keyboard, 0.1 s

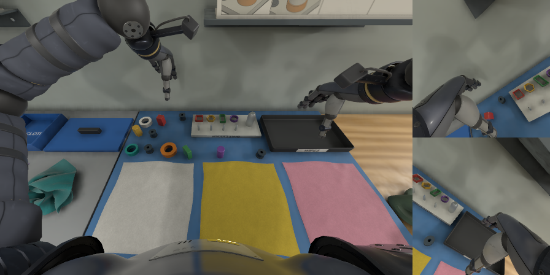R 300 275 285, 0 100 0, 0 0 100, 96, tips 15 -12 123, 21 106 124, 4 106 125, -13 107 122, -28 104 102. L -116 244 403, 0 100 0, 0 0 -100, 96, tips 15 12 123, 21 -106 124, 4 -106 125, -13 -107 122, -28 -104 102. Base. Head 0 52. Camera 439, 0 79 62, 100 0 0

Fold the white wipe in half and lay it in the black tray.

B -3 0 0.0
